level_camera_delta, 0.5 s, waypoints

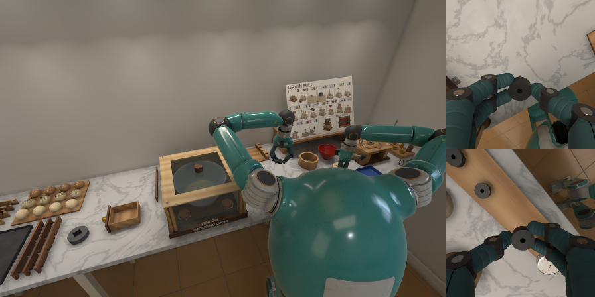R 572 723 826, 0 100 0, -39 0 -92, 17, tips 0 -17 145, 12 16 146, -12 19 147. L 263 644 838, 0 100 0, 93 0 -35, 19, tips 0 19 145, 12 -16 146, -12 -17 146. Base. Camera 1687, -2 56 83, 100 4 0

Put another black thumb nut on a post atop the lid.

R378428477500438500485t500512495i500491497m500489497 L424481494500415501486t500489496i500509497m500510497 B500500500
